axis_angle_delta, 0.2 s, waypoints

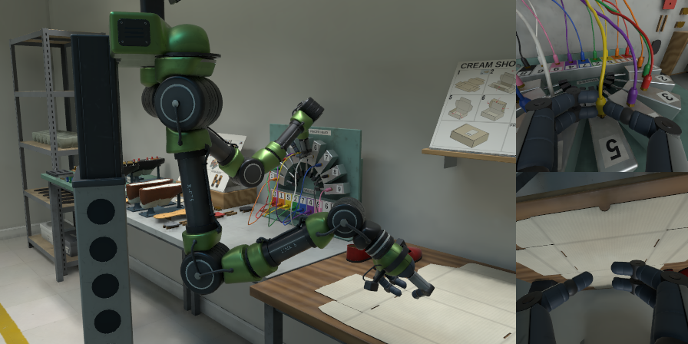R 517 -440 124, 55 20 -81, -35 94 0, 23, tips 0 -20 130, 12 20 130, -12 20 130. L 639 488 307, 13 35 -93, -27 91 30, 4, tips 0 10 125, 12 -12 131, -12 -11 131. Base. Camera -95 -1270 564, 30 94 -17, 95 -31 -1

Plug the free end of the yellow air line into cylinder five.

right position: 0.0 0.0 0.0; gripper: 2.3; thumb: 0.0 0.0 0.0; index: 0.0 0.1 0.0; middle: 0.0 0.0 0.0
left position: 0.8 0.3 0.1; rotation: 0.30 -0.86 -0.41 0.1; gripper: 0.0; thumb: 0.0 -1.5 -1.0; index: 0.0 1.6 -1.0; middle: 0.0 1.6 -1.0
base: 0.0 0.0 0.0
